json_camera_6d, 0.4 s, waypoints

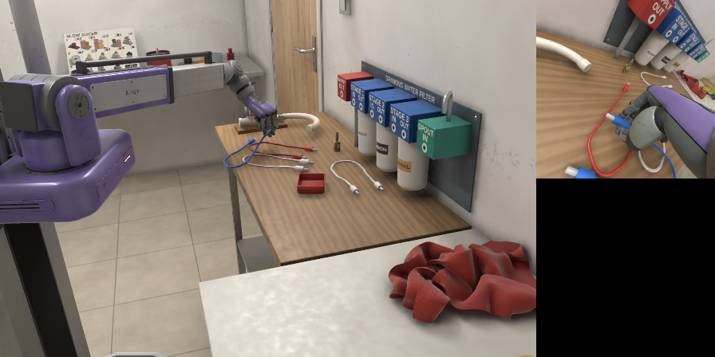R -1 -157 1699, 9 88 46, 85 17 -49, 9, tips 16 37 121, 23 62 123, 6 61 123, -8 28 66, -17 30 57. Base. Camera 1415, -6 -91 -41
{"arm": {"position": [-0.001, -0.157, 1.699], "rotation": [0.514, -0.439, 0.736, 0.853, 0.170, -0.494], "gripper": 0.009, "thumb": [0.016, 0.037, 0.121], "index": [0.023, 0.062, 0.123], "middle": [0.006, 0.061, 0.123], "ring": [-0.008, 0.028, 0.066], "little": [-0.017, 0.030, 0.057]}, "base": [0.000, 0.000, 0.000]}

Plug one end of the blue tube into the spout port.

{"arm": {"position": [0.020, -0.221, 1.620], "rotation": [0.513, -0.447, 0.733, 0.852, 0.157, -0.500], "gripper": 0.000, "thumb": [0.018, 0.056, 0.113], "index": [0.022, 0.053, 0.120], "middle": [0.005, 0.050, 0.117], "ring": [-0.008, 0.029, 0.064], "little": [-0.017, 0.031, 0.057]}, "base": [0.000, 0.000, 0.000]}
